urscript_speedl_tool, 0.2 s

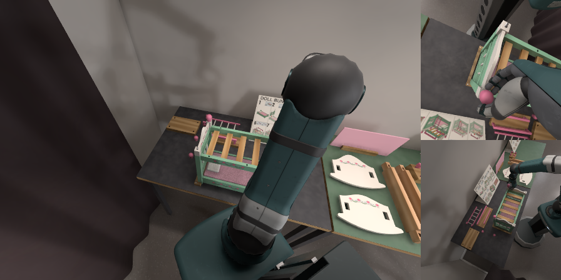R 341 550 513, 38 80 47, -50 60 -62, 33, tips 15 23 125, 21 71 125, 4 71 125. Base. Camera 895, 0 77 64, 100 0 0

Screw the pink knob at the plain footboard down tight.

speedl(in_tool([-0.004, 0.007, 0.005, 0.00, 0.01, 0.01]), a=5)
rq_move(196)
set_thumb([0.000, 0.035, 0.000])
set_index([0.000, -0.024, 0.000])
set_middle([0.000, -0.025, 0.000])
set_base([0.000, 0.000, 0.00])
